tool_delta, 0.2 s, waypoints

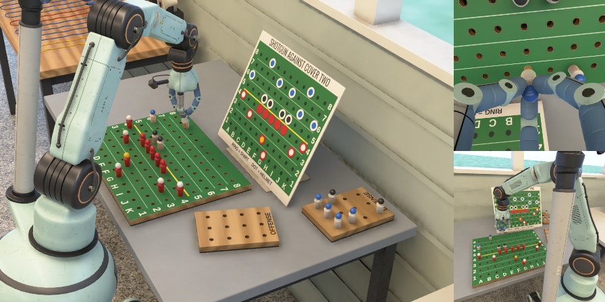R -120 961 1688, 0 100 5, 13 -5 99, 9, tips 0 -11 145, 11 6 145, -11 6 145. Base. Camera 1092, 0 55 84, 100 -1 0

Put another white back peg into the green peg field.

R501498523499500500512t500523485i469483475m531484475 B500500500
